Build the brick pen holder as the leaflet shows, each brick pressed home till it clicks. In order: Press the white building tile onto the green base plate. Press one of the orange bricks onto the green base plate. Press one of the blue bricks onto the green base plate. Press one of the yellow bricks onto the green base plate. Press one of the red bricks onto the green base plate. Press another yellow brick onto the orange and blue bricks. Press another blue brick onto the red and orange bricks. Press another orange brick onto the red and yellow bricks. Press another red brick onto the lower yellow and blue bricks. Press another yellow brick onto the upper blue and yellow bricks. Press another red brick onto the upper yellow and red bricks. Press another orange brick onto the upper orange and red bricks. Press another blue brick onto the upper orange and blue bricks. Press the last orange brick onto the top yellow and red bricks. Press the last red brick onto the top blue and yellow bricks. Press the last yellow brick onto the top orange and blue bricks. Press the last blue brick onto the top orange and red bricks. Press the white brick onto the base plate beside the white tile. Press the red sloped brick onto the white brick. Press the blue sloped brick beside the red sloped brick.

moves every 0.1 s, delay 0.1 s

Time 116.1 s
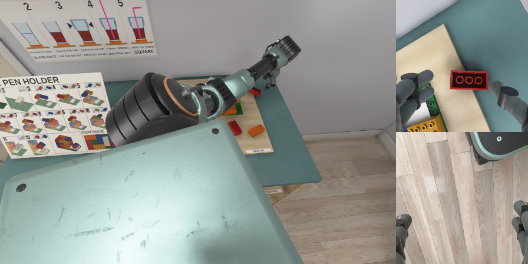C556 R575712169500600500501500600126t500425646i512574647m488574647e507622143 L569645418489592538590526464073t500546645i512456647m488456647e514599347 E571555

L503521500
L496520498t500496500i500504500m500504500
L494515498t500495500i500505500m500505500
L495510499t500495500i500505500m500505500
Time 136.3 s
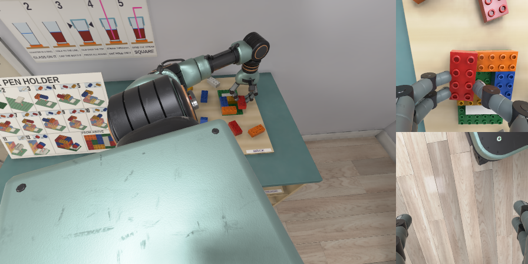C556 R576712169500600500501500600126t500425646i512574647m488574647e507622143 L548645393501600498400500496025t500521644i512479646m488479646e478593357 E571555

L499504500
L499503499
hold
L499499499
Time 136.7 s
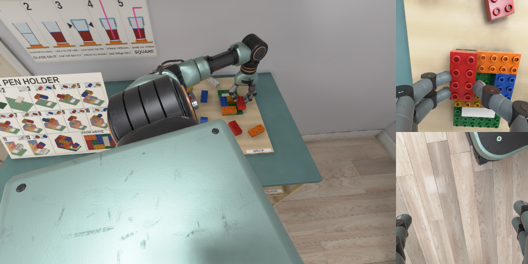C556 R575712169500600500501500600126t500425646i512574647m488574647e507622143 L548647394501600498400501492025t500521644i512479646m488479646e478593357 E571555

hold
L499500499
L499502499501500498500
L498505499501500497500
L497508499
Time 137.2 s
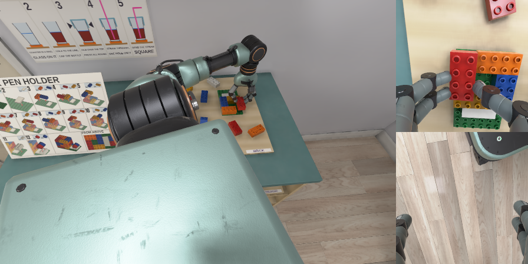C556 R575712169500600500501500600126t500425646i512574647m488574647e507622143 L547648394502600499400502492025t500521644i512479646m488479646e477593357 E571555

L498511499500500499500
L498509500
L498506501
L498503500
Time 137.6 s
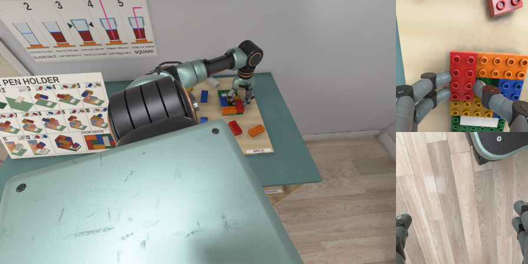C556 R575712169500600500501500600126t500425646i512574647m488574647e507622143 L547652394503600499400503492025t500521644i512479646m488479646e475594356 E571555

L499503499
L500506499503500500500
L500510498505500500500
L499514498506500499500
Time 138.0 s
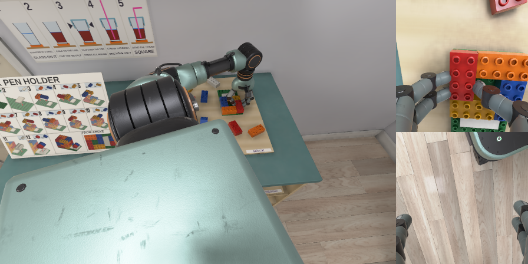C556 R576712169500600500501500600126t500425646i512574647m488574647e508622144 L547654395504600502400504492025t500521644i512479646m488479646e476595356 E571555

L499517499506500499500
L499515499505500499500
L499515499504500499500
L499515499502500499500
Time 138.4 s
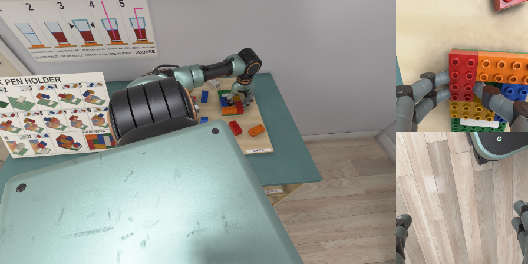C556 R576712170500600500501500600126t500425646i512574647m488574647e508622145 L547655396506599511400506493025t500521643i512479646m488479646e473595356 E571555

hold
L500515500
hold
L500514500t500477491i500520493m500520493
L500508500495500500500t500492497i500507498m500507498
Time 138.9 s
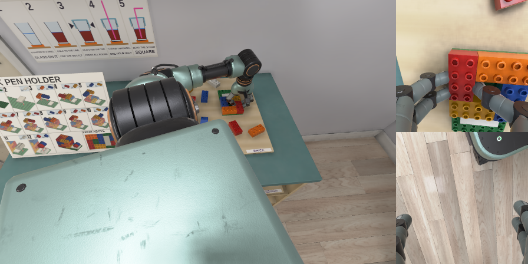C556 R576712170500600500501500600126t500425646i512574647m488574647e508622145 L547655396506599513400507493025t500521643i512479646m488479646e472595356 E571555

L500503501491500501500t500501500i500499500m500499500
L500499501490500502500t500502500i500498500m500498500
L500497500493500502500t500503500i500497500m500497500
L500496499496500501500
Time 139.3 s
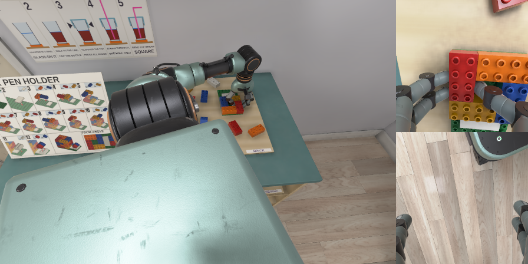C556 R576712169500600500501500600126t500425646i512574647m488574647e507622143 L547655394504600503400504492029t500523643i512477646m488477647e474594355 E571555

L500494498t500501500
L499485499
L499477501t500500501i500498500m500498500
L497478507500505500500t500502501
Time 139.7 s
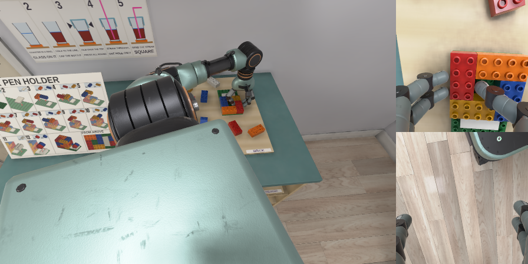C556 R575712169500600500501500600126t500425646i512574647m488574647e507622143 L547652394503600499400503492033t500525643i512475646m488475647e475594356 E571555

L494486516500512500500t500503502m500498500
L490492532501521501500
L487497545501529501500
L486500549501533501500
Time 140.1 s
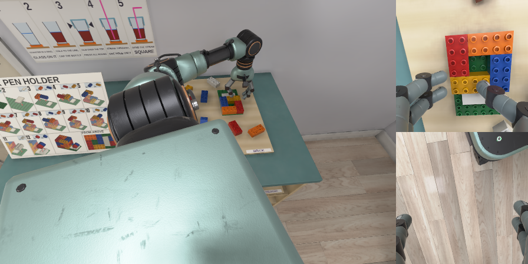C556 R576712169500600500501500600126t500425646i512574647m488574647e507622143 L545645402503600499400503509037t500528645i512473646m488473647e477589359 E571555

L486502546501532502500
L489503534501524502500
L493503520501515501500
L496502509
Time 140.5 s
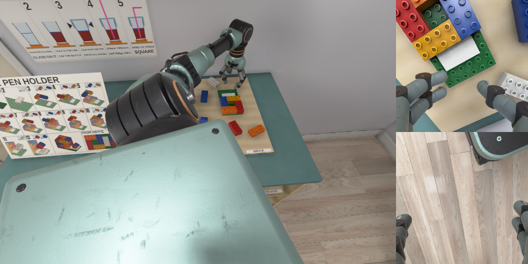C556 R575712169500600500501500600126t500425646i512574647m488574647e507622143 L539646420500600498413501550038t500528645i512473646m488473647e489588360 E571555

L498500502502502500500
hold
hold
B499500500
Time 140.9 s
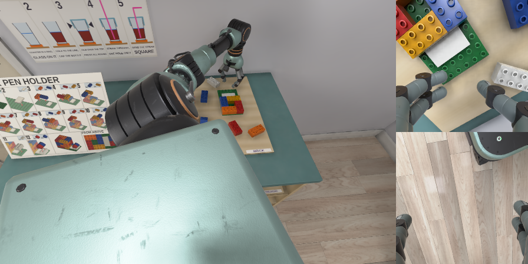C556 R575712169500600500501500600126t500425646i512574647m488574647e507622143 L538647423500600499417500555038t500528645i512473646m488473647e490588360 E571555

B493502500
B481505501
B466509501
B454513501
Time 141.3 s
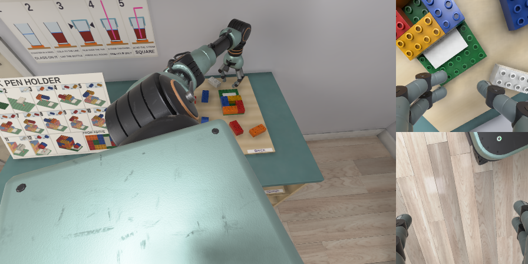C556 R574712169499600500501500600126t500425646i512574647m488574647e505622143 L537648423499600500417500555038t500528645i512473646m488473647e488588360 E571555

B445516501
B442516502
B441516502
B446515502
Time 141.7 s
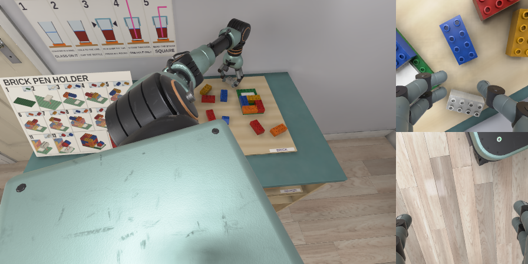C556 R575712169500600500501500600126t500425646i512574647m488574647e507622143 L538647423500600500417500555038t500528645i512473646m488473647e490588360 E571555

B453513501
L502499499 B462510501
B476506501
B489503501
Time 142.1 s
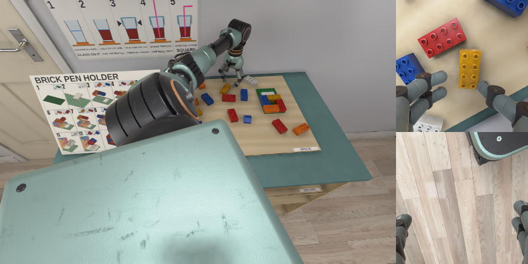C556 R576711169500600500501500600126t500425646i512574647m488574647e509622143 L539647423501600500417501555038t500528645i512473646m488473647e492588360 E571555

hold
hold
hold
hold
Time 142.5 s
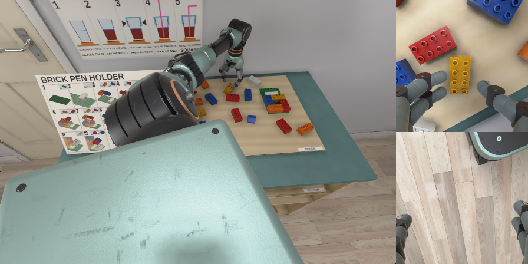C556 R575712169500600500501500600126t500425646i512574647m488574647e507622143 L538647423500600500417500555038t500528645i512473646m488473647e490588360 E571555

hold
L498498499500500500500
hold
hold
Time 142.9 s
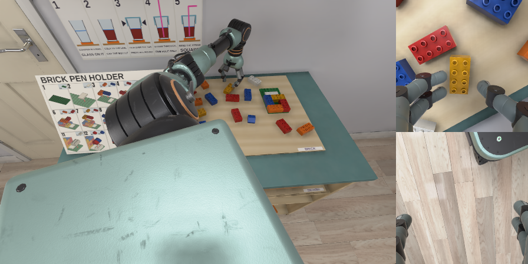C556 R576712169500600500501500600126t500425646i512574647m488574647e508622143 L538647423500600500417500555038t500528645i512473646m488473647e491588360 E571555

L502503498
L503507497501500500500
L503512498
L501515498t500496500i500503500m500504500
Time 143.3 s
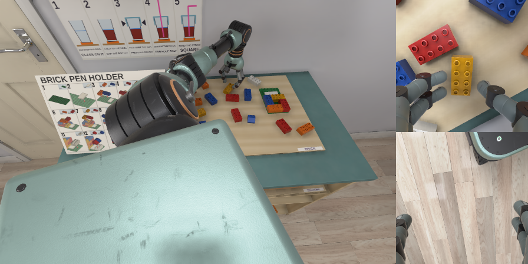C556 R575712169500600500501500600126t500425646i512574647m488574647e507622143 L539649423500600500417500555038t500528645i512473646m488473647e491589359 E571555

L500513499t500495500i500504501m500505500
L499510499t500495500m500505500
L499505499t500495500i500504500m500505500
Lt500501500i500506500m500505500
